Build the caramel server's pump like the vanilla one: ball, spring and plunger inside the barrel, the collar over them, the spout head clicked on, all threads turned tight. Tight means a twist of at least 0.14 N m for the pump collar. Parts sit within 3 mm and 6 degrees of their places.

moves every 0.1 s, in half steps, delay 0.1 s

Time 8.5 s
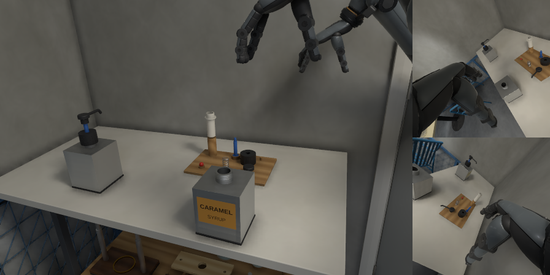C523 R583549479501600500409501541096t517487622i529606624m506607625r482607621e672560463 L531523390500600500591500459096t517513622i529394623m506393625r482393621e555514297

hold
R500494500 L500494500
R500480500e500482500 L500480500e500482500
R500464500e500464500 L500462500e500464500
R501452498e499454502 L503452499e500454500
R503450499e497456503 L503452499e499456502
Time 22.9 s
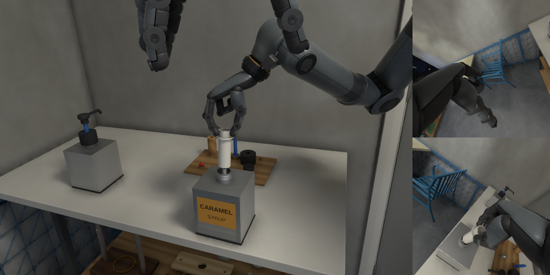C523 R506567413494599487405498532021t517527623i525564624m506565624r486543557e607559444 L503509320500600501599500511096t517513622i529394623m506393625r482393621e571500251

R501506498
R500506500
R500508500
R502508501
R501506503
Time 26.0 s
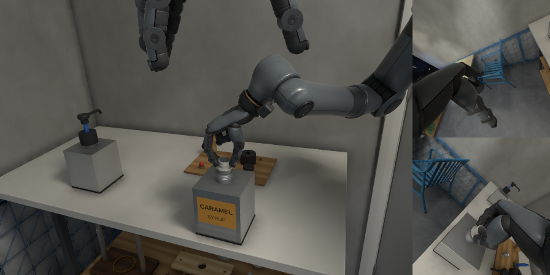C523 R505585410498600501405498532021t517527623i525564624m506566624r486543557e607560442 L503509320500600501599500511096t517513622i529394623m506393625r482393621e571500251

Rt501510498i500496499m500493498
Rt501512497i500495499m500492497
R501500498
hold
Rt501506499i500497499m500496499
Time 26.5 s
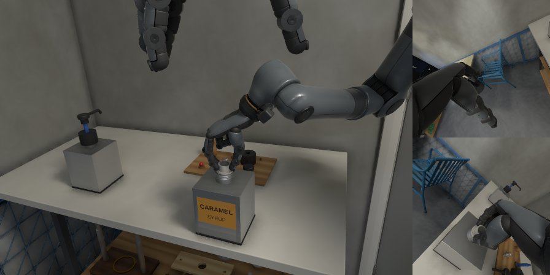C523 R505587410498600501405498532021t517528623i525564624m506566624r486543557e607561442 L503509320500600501599500511096t517513622i529394623m506393625r482393621e571500251

R501498498500498500500t501500500i500501500m500500501
Rt500499500m500501500e499496508
R501498498500500500500t500498500i500502500m500501500
Rt500498500i500502500m500502499
R500496500t500497500i500503500m500502500
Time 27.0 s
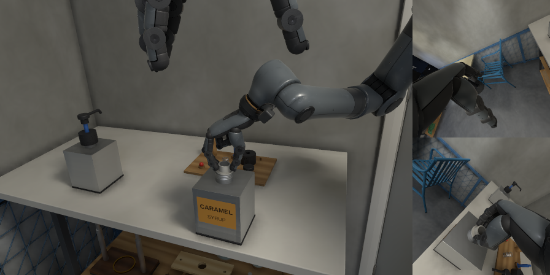C523 R505587410498600501405498531025t517526623i525566625m506568625r486543557e607560443 L503509320500600501599500511096t517513622i529394623m506393625r482393621e571500251

R500484500i500503500m500503499
R502466501m500502500
R500460511i500502500m500501500r500499502
R496468529i500502500r500498506
R489486554t500499500r500497507 L499500502
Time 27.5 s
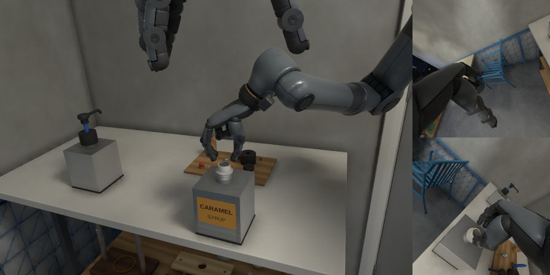C523 R505580411498600501405498531031t517523623i526570625m506571624r487542558e606560443 L503509319500600501599500511096t517513622i529394623m506393625r482393621e571500251

R483508580r500499506
R478524596r500500504
R479530600r500500503
R479536598e513482530
R479538598
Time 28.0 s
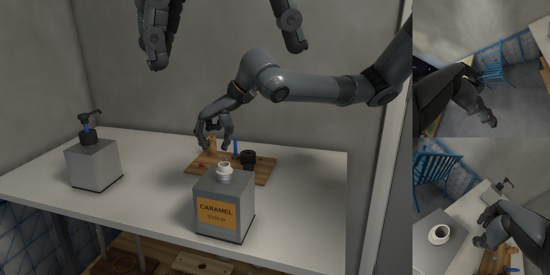C523 R500584434498600501405498531032t517523623i526571625m506571624r487540566e608556449 L503509320500600501599500511096t517513622i529394623m506393625r482393621e571500251

R479542598
R479546594500500500500 L501498498
R478548591
R478548591
R480550592
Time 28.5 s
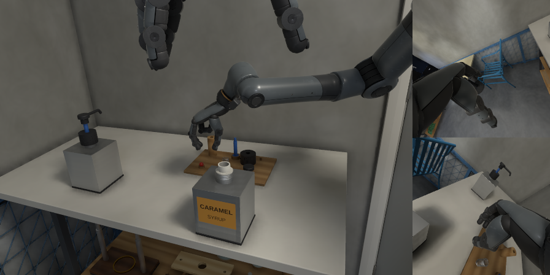C523 R494596460498600500405498531032t517523623i526571625m506571624r487540566e608552455 L503509320500600501599500511096t517513622i529394623m506393625r482393621e571500251

R480554588
R482560584501500498500
R482564578
R486562560
R491554533
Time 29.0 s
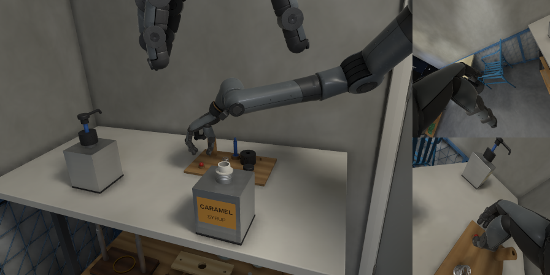C523 R489611483499600500405499532032t517523623i526571625m506571624r487540566e600549456 L503509320500600501599500511096t517513622i529394623m506393625r482393621e571500251

R497538512
R500516500
R501502498
hold
hold
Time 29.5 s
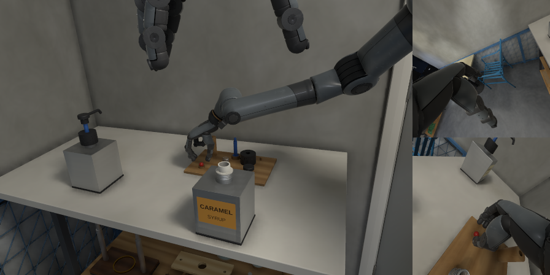C523 R488618486499600501405499532032t517523623i526571625m506571624r487540566e595549454 L503509319500600501599500511096t517513622i529394623m506393625r482393621e571500251

hold
R500502500
R502504501
R501506503
R501508503
R501510503
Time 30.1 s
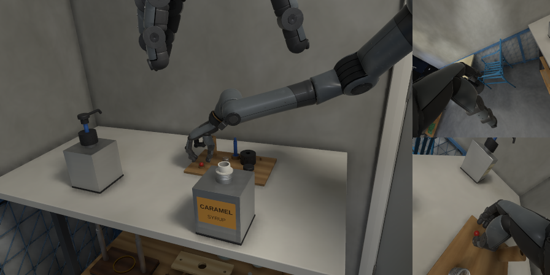C523 R489619486499600501405499532032t517523623i526571625m506571624r487540566e595549454 L503509319500600501599500511096t517513622i529394623m506393625r482393621e571500251

R502510501
R502508501
R500508500
R500510500
R500510500
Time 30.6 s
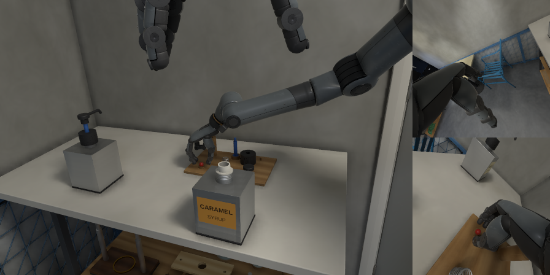C523 R489622487499600501405499532032t517523623i526571625m506571624r487540566e594549453 L503509320500600501599500511096t517513622i529394623m506393625r482393621e571500251

R500510500
R500510500
R500510500
R500508500
R500506500
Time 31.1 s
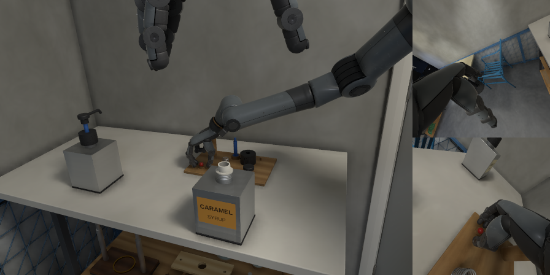C523 R489624487499600501405499532032t517523623i526571625m506571624r487540566e593550452 L503509320500600501599500511096t517513622i529394623m506393625r482393621e571500251

R500504500
R500500500 B500500500
R502500501
hold
hold
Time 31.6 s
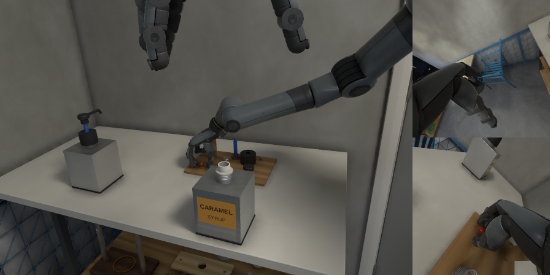C523 R489625487499600501405499532032t517523623i526571625m506571624r487540566e593550452 L503509320500600501599500511096t517513622i529394623m506393625r482393621e571500251

Rt499500500
hold
Rt499503500i500496500m500496500
R500496500t500504500i500495500m500495500
R500494500t500505500i500495500m500495500
Rt500504500i500495500m500495500
Rt500504500i500495500m500495500
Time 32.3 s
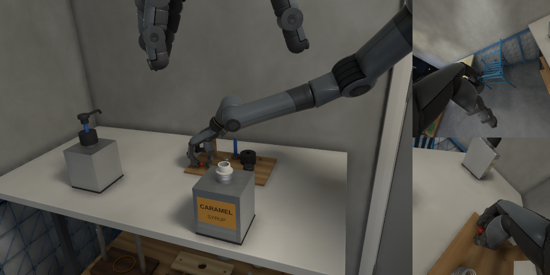C523 R489624487499600501405499532024t517526623i525566625m506567624r487540566e593550452 L503509319500600501599500511096t517513622i529394623m506393625r482393621e571500251

Rt500503500i500495500m500495500
Rt500504500i500495500m500495500
Rt500504500i500495500m500499500
Rt500504500i499495500m500500499
Rt500504500i500499500
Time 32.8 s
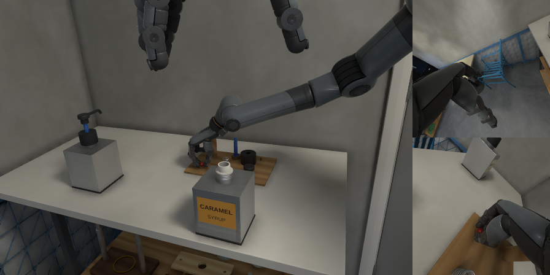C523 R489624487499600501405498532011t517532623i525559625m506561625r487540566e593550452 L503509320500600501599500511096t517513622i529394623m506393625r482393621e571500251

Rt500501500i500498499m500499500
Rt501504499i500497499m500497500r500500498
Ri500496499r500500497
Rt501504499i500496499m500496499
Rr500500497
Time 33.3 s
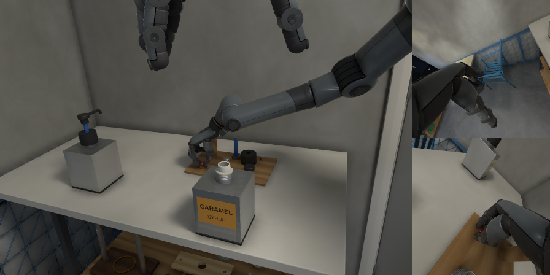C523 R489624487499600501405498532009t517533624i524557625m506561625r487540564e593550452 L503509320500600501599500511096t517513622i529394623m506393625r482393621e571500251

hold
Rr500501498
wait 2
R501476498
R503450493
R506430472
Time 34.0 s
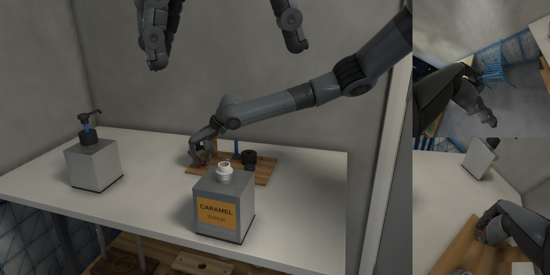C523 R489621486499600501405498532009t517533624i524557625m506560625r487541561e594550453 L503509320500600501599500511096t517513622i529394623m506393625r482393621e571500251

R512424449t500505498r500500499
R516424430500502500500t500506498
R518428422r500501498
R518436416500500500500i500497499m500497499r500501498
R518440412
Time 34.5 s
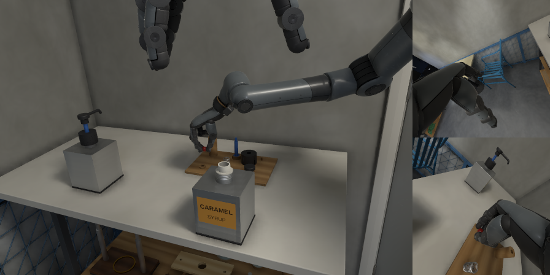C523 R492601470498600501405498532008t517533623i524557625m506560625r487542560e605551456 L503509319500600501599500511096t517513622i529394623m506393625r482393621e571500251

R519444410r500500499
R518446407
R519448405
R520450404e499510488
R520454404e493508486
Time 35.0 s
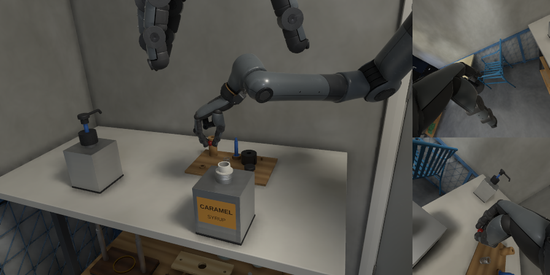C523 R498587446498600501405498532008t517533623i524557625m506560625r487542558e609554453 L503509319500600501599500511096t517513622i529394623m506393625r482393621e571500251

R520458404e487512481
R521460402e482514476
R521464402e479514473
R520476408e480514471
R518490418e484514473
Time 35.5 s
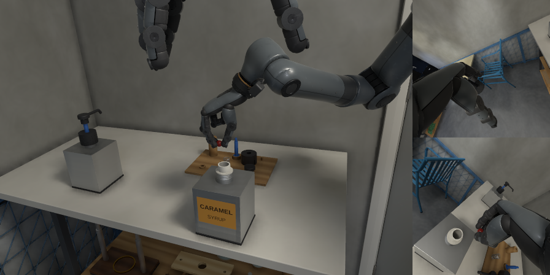C523 R503577420499600501405498532008t517533623i524557625m506560625r487542558e606557447 L503509320500600501599500511096t517513622i529394623m506393625r482393621e571500251

R511512448498500499500
R504524477
R502520495500500500500m500497498
R500506500t500504499i500498499
Rr500500501
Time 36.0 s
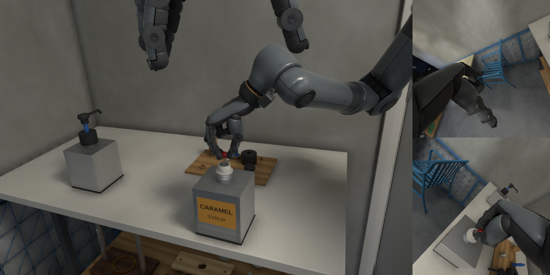C523 R505579410499600501405498532008t517533623i524557625m506559624r487542558e604560443 L503509320500600501599500511096t517513622i529394623m506393625r482393621e571500251

Ri500498500
hold
hold
hold
R500508500
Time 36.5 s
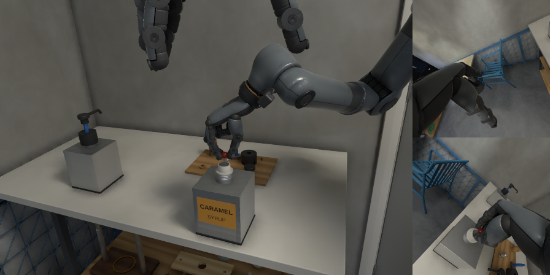C523 R505579410499600501405498532009t516533623i524557625m506559624r487542559e604560443 L503509319500600501599500511096t517513622i529394623m506393625r482393621e571500251

R500514500
R500516500
R500514500
hold
hold
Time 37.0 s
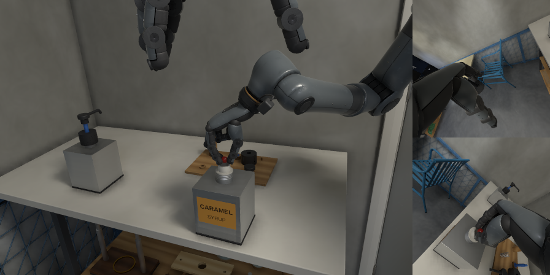C523 R505583410499600501405498532009t516533623i524557625m506559624r487542559e605560443 L503509319500600501599500511096t517513622i529394623m506393625r482393621e571500251

R502500501
hold
R500500500t500503499i500499499m500498499r500500501
Rt500501500i500499500m500499500r500500501
R500500500500498500500t500499500i500501500m500501500r500500499
Rt500499500i500501500m500502500r500500499
R500498500500502500500t500498500i500502500m500502500
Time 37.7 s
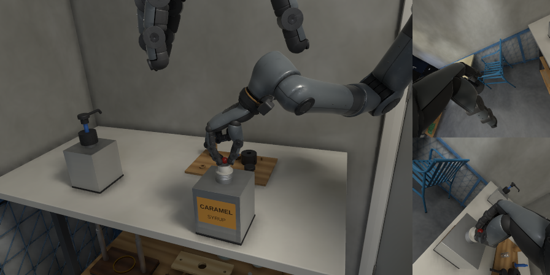C523 R505583410499600501405498531010t516532624i524557625m506560624r487542560e606560443 L503509319500600501599500511096t517513622i529394623m506393625r482393621e571500251

R500498500500500500500t500498500i500503500m500503500
Rt500495500i501507500m500505500r500500501
R500500500500500500500t500492500i501512500m500508500r500499504
R502496501500502500500t501494500r500499505
R501482503r500499505
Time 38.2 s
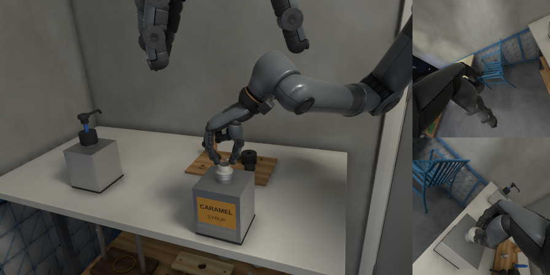C523 R505583410499600501405498531022t516527624i525565625m506566624r487542560e606560443 L503509319500600501599500511096t517513622i529394623m506393625r482393621e571500251

R501470512r500499504
R502474534
R504490559
R506506579
R505518595e541482536
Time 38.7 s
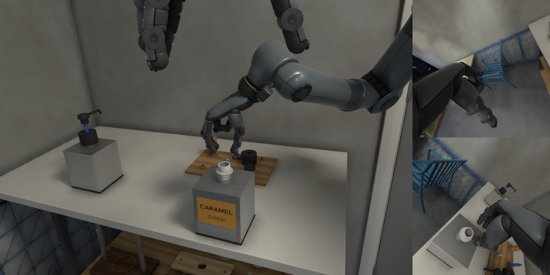C523 R505578417499600501405498532031t517523624i526571625m506570624r487540566e607559445 L503509319500600501599500511096t517513622i529394623m506393625r482393621e571500251

R507526600e543480537
R505530599
R506536597
R505538595
R506542593
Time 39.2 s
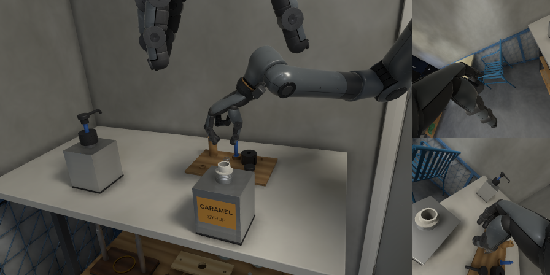C523 R507585442499600501405499532031t517523624i526571625m506570624r487540566e617554454 L503509320500600501599500511096t517513622i529394623m506393625r482393621e571500251

R507544591
R507548591
R506550588500500500500
R507556582
R505560571
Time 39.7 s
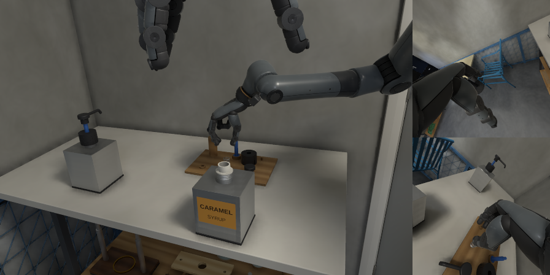C523 R509597467499600500405499532031t517523624i526571625m506570624r487540566e622551458 L503509320500600501599500511096t517513622i529394623m506393625r482393621e571500251

R502554545
R500544520
R500526504
R503508499
hold
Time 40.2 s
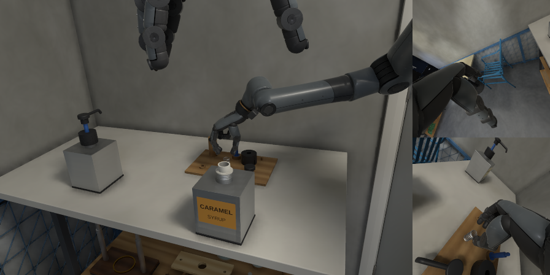C523 R509610478499600500405499532031t517523624i526571625m506570624r487540566e621551457 L503509320500600501599500511096t517513622i529394623m506393625r482393621e571500251

hold
hold
R502516495t500503500i500495499m500498500
R504530491t500505500i499493499m500496500
R504536491t500505500m500496500
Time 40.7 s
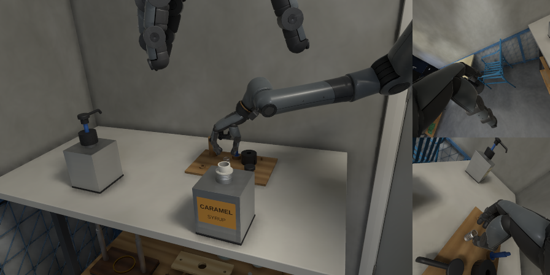C523 R510611477498600500405498532029t517524624i526570625m506570624r487540566e621552457 L503509320500600501599500511096t517513622i529394623m506393625r482393621e571500251

R502534496t500504500i500496500m500496500
R498522499t500504500i500497500m500495500
Rt500504500i500497500
Rt500504500i500496500m500495500
Rt500499500i500496500m500501500
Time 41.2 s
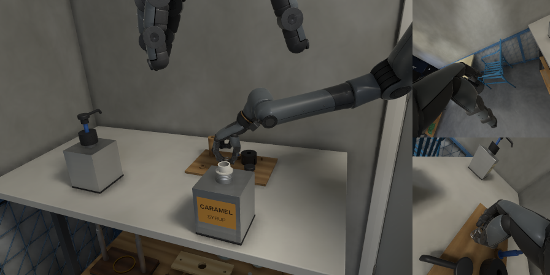C523 R510617476498600500405498532016t517530624i525562624m506563625r487540566e621554454 L503509320500600501599500511096t517513622i529394623m506393625r482393621e571500251

Rt500503499i500501500m500499499
Rt500509497i500499499m500497498r500500499
Rt501511497i500498499m500495498r500500497
hold
Ri500497499m500494498r500500497
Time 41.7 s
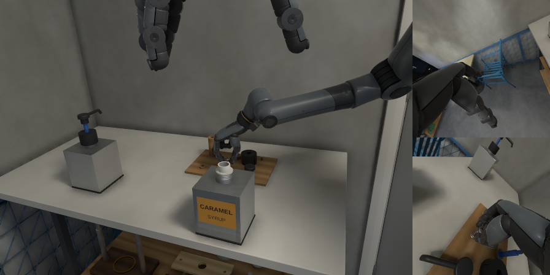C523 R510617476498600500405498532014t517532623i525561624m506563624r487540565e621554454 L503509320500600501599500511096t517513622i529394623m506393625r482393621e571500251

Rr500500497
Rt500508498r500500497
hold
R500496500i500497499r500500497
R502474501
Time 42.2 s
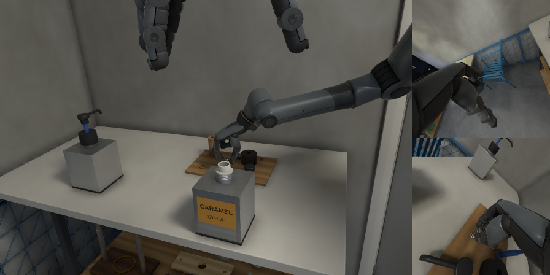C523 R510617476498600500405498532013t517532623i525561624m506563624r487540561e621554454 L503509319500600501599500511096t517513622i529394623m506393625r482393621e571500251

R501448498
R499426482497500501500r500501498
R500416462495500502500e514484517
R499416445492500503500t501509498m500494498r500501499e512488512
R497422430489500504500t501510497i500496499m500493497r500502499
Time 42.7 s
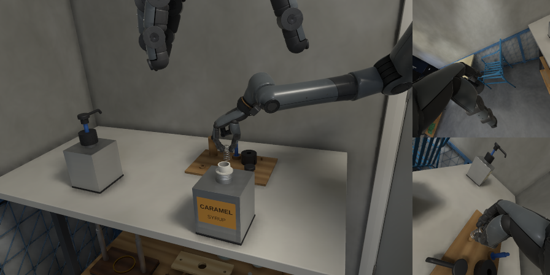C523 R510603472497600499405498532013t517532623i525560624m506563624r487541557e623551457 L503509320500600501599500511096t517513622i529394623m506393625r482393621e571500251

R496430421488500503500t501512497
R494434416487500505500
R493436413487500505500
R497442411487500505500
R496446408487500505500
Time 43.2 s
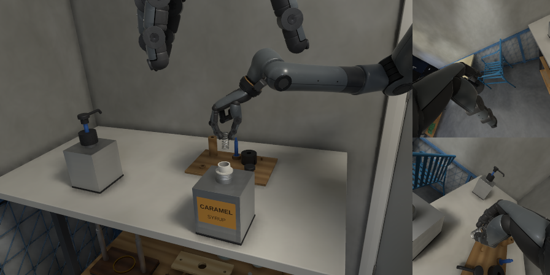C523 R508584451493599488405497532013t517533623i525560624m506563624r486543556e624552456 L503509320500600501599500511096t517513622i529394623m506393625r482393621e571500251

R494448407487500505500
R494452403487498505500
R495458405489498504500e471512482
R496472408492500503500e472512480
R495488419492500503500e475514478
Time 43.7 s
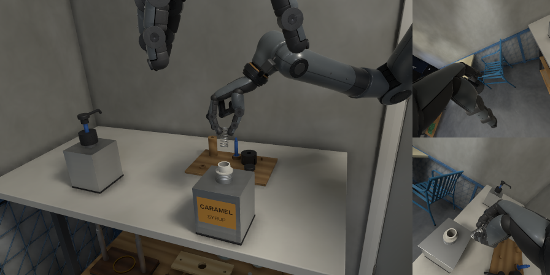C523 R507571425489597477405497532013t517533623i525560624m506563624r486543556e618556451 L503509319500600501599500511096t517513622i529394623m506393625r482393621e571500251

R495510447
R497524477
R501520494
hold
hold
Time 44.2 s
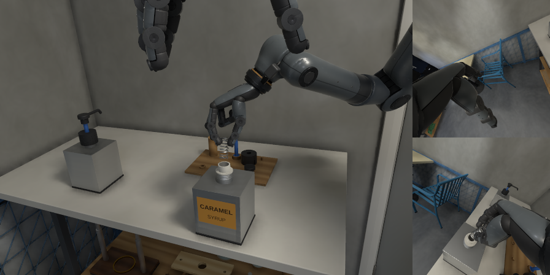C523 R506573413488596474405497532013t517533623i525560624m506563624r486543556e615559447 L503509319500600501599500511096t517513622i529394623m506393625r482393621e571500251

hold
hold
R500502500
R501504498502500501500
R502506496
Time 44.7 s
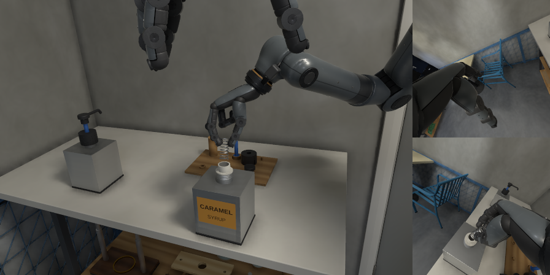C523 R506573413488596474405497532013t517533623i525560624m506563624r486543556e615559447 L503509319500600501599500511096t517513622i529394623m506393625r482393621e571500251

R502508495502500501500
R502508496
R501508498502500501500
R501508503
R501508503
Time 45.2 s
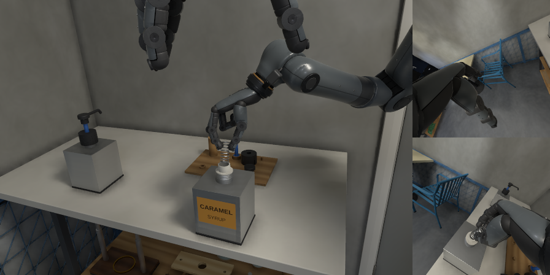C523 R506575412487596475405496532013t517533623i525560624m506563624r486543556e616559446 L503509319500600501599500511096t517513622i529394623m506393625r482393621e571500251

R501506503
R502506501503500499500
R501504498506500496500
R498502495511500496500
R497504492515502496500
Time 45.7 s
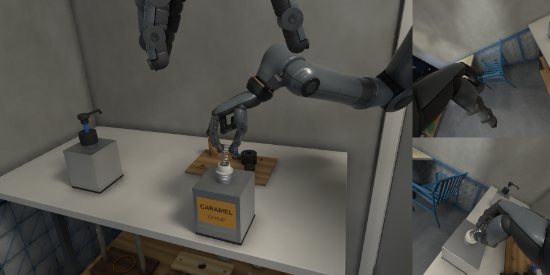C523 R507577413488597478405496532013t517533623i525560624m506563624r486543556e616559446 L503509320500600501599500511096t517513622i529394623m506393625r482393621e571500251

R495504491516502494500
R498504490516500494500
R498502490518500495500
R499504488519500493500
R497506488519500493500
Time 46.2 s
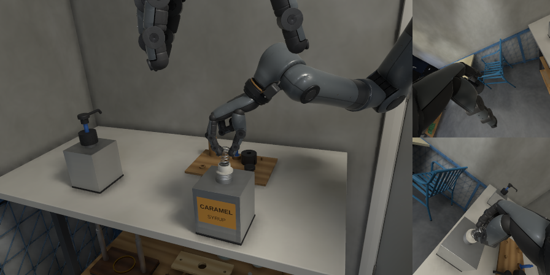C523 R506578411493599492406495532013t517533623i525560624m506563624r486543556e610559446 L503509319500600501599500511096t517513622i529394623m506393625r482393621e571500251

R498506490513500495500
R500506496
R500506500
R500508500
R500510500
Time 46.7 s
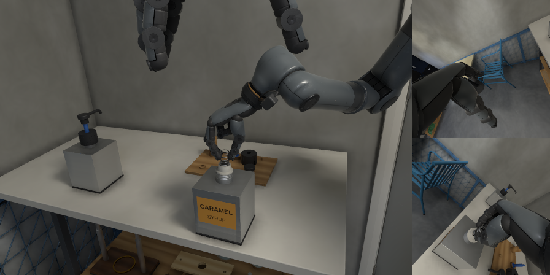C523 R506580410496600502405496532013t517533623i525560624m506563624r486543556e605559445 L503509319500600501599500511096t517513622i529394623m506393625r482393621e571500251

R500510500
R500510500
R501508498
R503506499
Rt500511497
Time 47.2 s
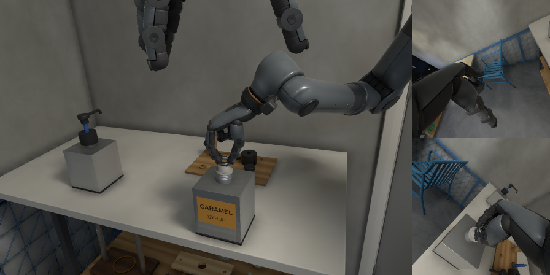C523 R505582410496600502405496532013t517533623i525560624m506563624r486543556e606559444 L503509319500600501599500511096t517513622i529394623m506393625r482393621e571500251

hold
hold
R500500500502498501500t500505499i500498500m500496499
Rt501500500i500501500m500499500
Rt500499500m500501500
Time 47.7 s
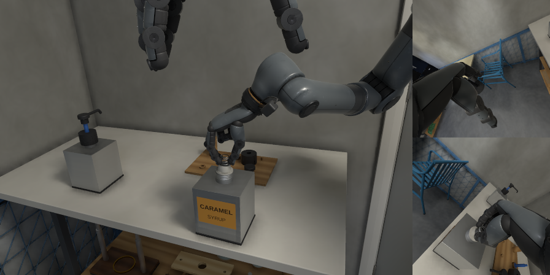C523 R506583410496600502405496532013t517533624i525561624m506564625r486543556e607559445 L503509319500600501599500511096t517513622i529394623m506393625r482393621e571500251

Rt500499500i500502500m500502500
R500498500t500498500i500502500m500502500
R500494500t500498500i500503500m500503500
R500474500t500497500
R501456503t500497500i500502500r500499503
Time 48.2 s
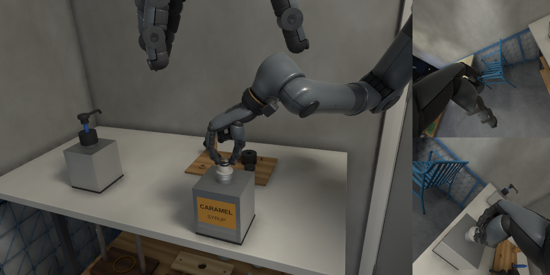C523 R506583410496600502405495531018t517530624i525563624m506566625r486543556e606559445 L503509320500600501599500511096t517513622i529394623m506393625r482393621e571500251

R503456517i500502500m500499500r500499505e492490514
R506466536r500499505e504486524
R510484564498500499500r500499506
R514498590r500499505
R517508602r500499504
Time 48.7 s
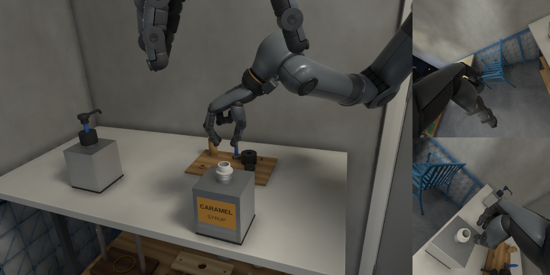C523 R507574417496600502405496531023t517527624i525566624m506567625r487541562e607556449 L503509319500600501599500511096t517513622i529394623m506393625r482393621e571500251

R518514605501500498500
R518518605t500499500
R516522604r500500501
R517524602
R516526604499502497500
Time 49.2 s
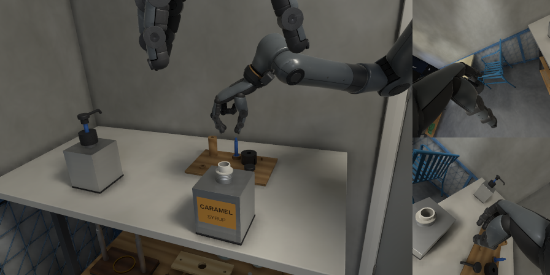C523 R511577442497600501405497531023t517527624i525566624m506567625r487540566e621552457 L503509320500600501599500511096t517513622i529394623m506393625r482393621e571500251

R517528602
R515530601
R516534600
R516536600
R517538598501500498500
